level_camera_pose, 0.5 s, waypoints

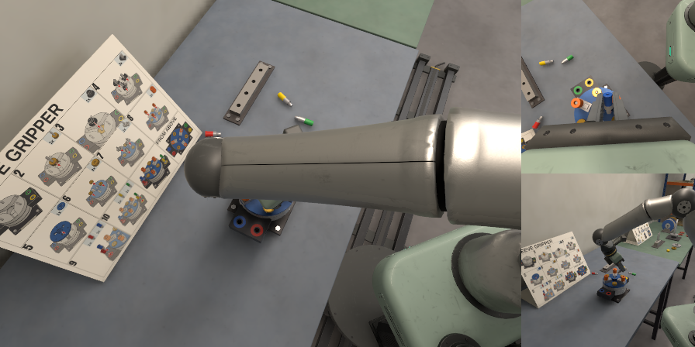R 52 519 215, 47 83 29, 54 -1 -84, 16. Base. Camera 686, 1 92 39, 100 -1 0
R513630304547583529554499416016 B500500500

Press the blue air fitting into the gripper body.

R493640288543521588590498457000
